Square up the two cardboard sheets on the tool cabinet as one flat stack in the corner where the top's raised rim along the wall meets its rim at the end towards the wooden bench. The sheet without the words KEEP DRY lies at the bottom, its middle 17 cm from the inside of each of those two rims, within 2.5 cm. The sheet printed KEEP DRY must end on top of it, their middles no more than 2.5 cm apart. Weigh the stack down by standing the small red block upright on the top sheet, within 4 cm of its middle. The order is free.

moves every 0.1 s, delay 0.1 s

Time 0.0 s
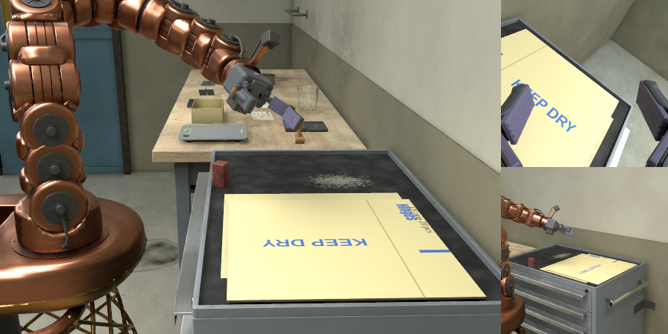C520 R508551463543529415425459448096e430509537

hold
R497502503502499501500
R494505509504498503500
R489510518508497505500
R485514526512496506500
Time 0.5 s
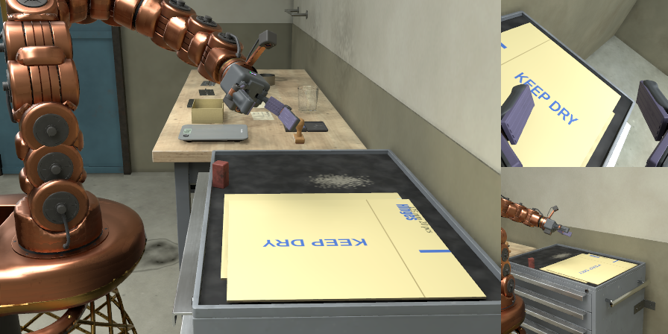C520 R506552465544534417427459445096e428507536

R481517531515495507500
R480518533516494508500
R480518534516494509500
R480518534516494509500
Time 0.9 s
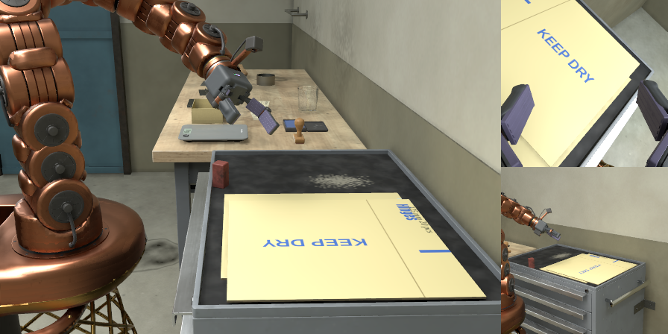C520 R498559478546553429436465432096e419497529

R480518534517494509500
R480518534517494509500
R480518534516494509500
R480518534516494509500
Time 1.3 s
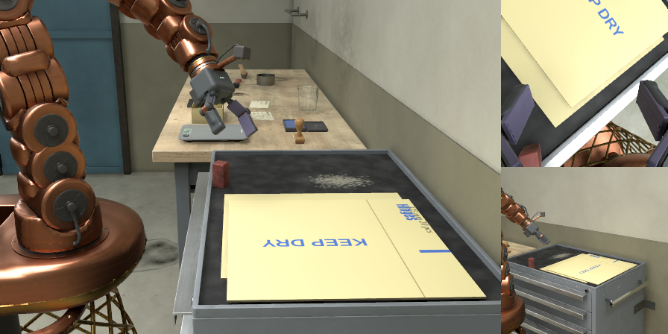C520 R490567492544573447446474420096e414488518

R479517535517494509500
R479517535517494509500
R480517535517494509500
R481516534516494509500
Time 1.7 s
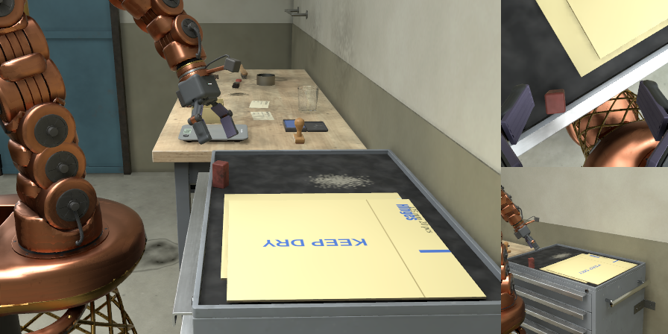C520 R481574506538587468456487411096e414483508

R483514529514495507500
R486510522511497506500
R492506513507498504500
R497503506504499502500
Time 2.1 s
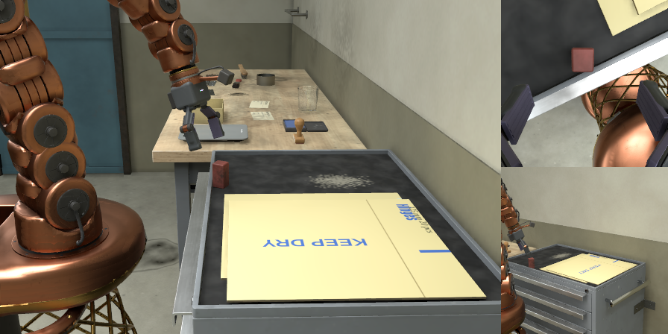C520 R475580517531594486462498407096e417482500

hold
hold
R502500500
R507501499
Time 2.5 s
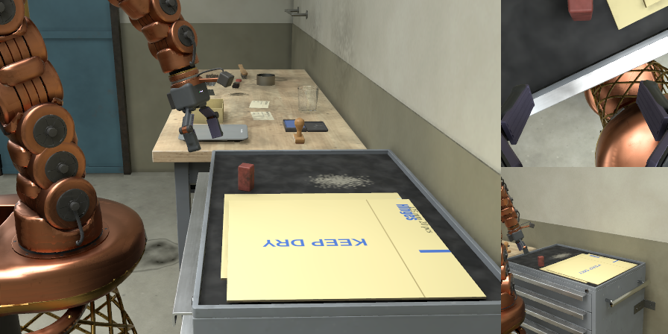C520 R474580517530595488463500407096e418482498

R513502496
R523503493
R530505491
R530511491
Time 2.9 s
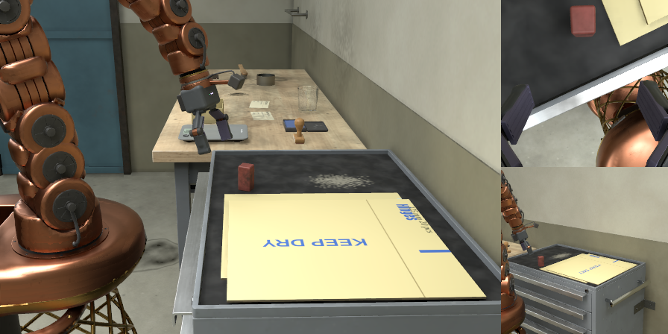C520 R481581515530595488463500407096e423482499

R524517491
R520523492
R518524493
R513520494
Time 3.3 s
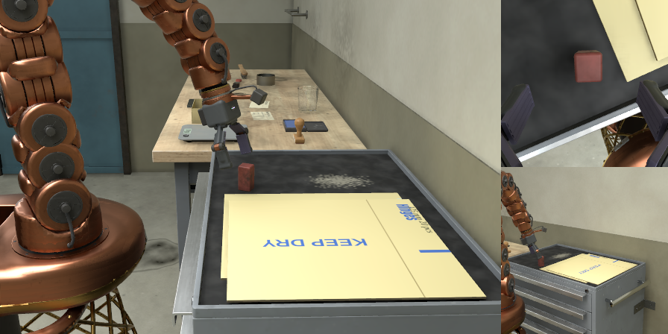C520 R492589512529595488463500407096e435485500

R509515496
R505508497
hold
hold
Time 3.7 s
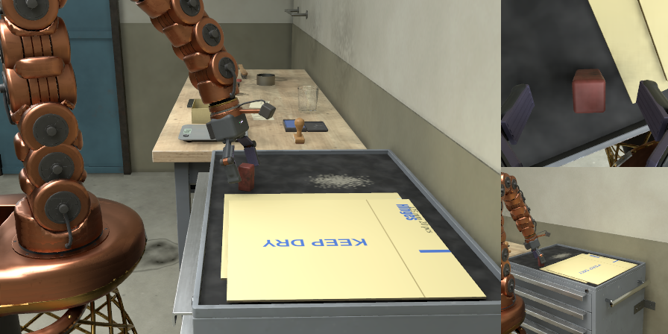C520 R495595510530595488463500407096e441489502

hold
hold
R503500498
R505500496500499500500
R504500496500498500500
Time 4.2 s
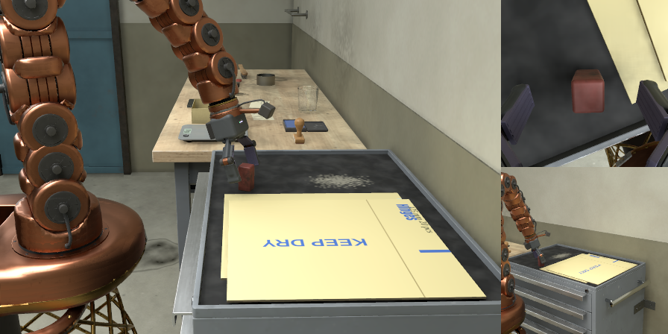C520 R495594510530595488463500407096e441489502

hold
hold
hold
R500500500500500500460
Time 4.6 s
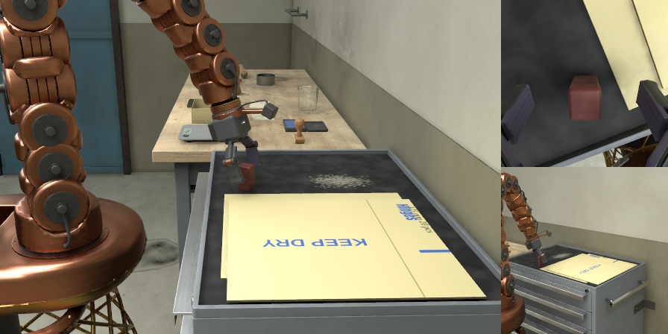C520 R496594509530595488464500407096e441489501

R500500500500500500460
R500500500500500500460
R500500500500500500460
R500500500500500500460
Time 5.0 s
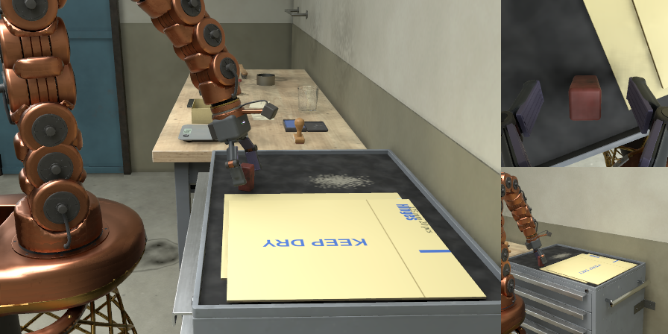C520 R496594509530595488464500407076e441489501

R500500500500500500460
R500500500500500500460
R500500500500500500460
R500499500500500500460
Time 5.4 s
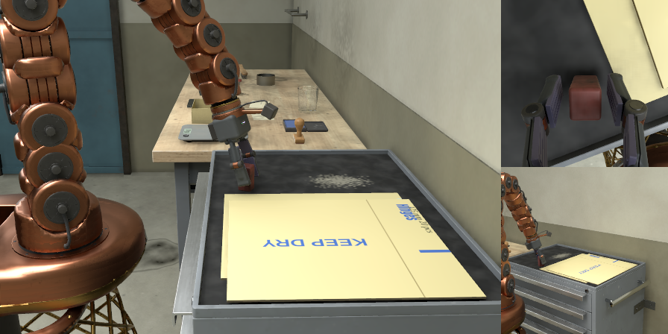C520 R496594509530595488464500407040e441489501

R500499500500500500465
R500500500
hold
hold
